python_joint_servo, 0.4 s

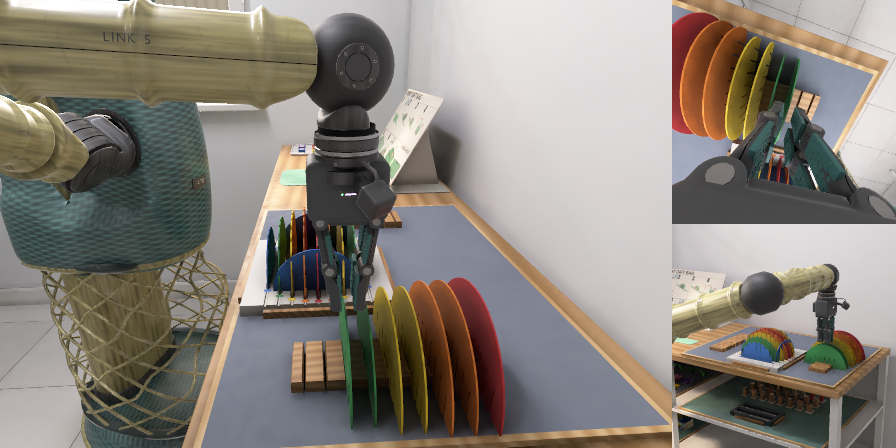R joints 142 63 40 99 -69 -86 99, 697 -497 128, 0 0 -100, -96 -30 0, 13. Torso joints 467. Camera 781 -879 364, -22 90 -38, 97 24 -1
arm.servo_j([2.482, 1.098, 0.703, 1.733, -1.213, -1.502, 1.721])
arm.gripper.move(0.013)
torso.move(0.467)

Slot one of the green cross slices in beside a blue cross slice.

arm.servo_j([2.474, 1.103, 0.694, 1.742, -1.222, -1.485, 1.723])
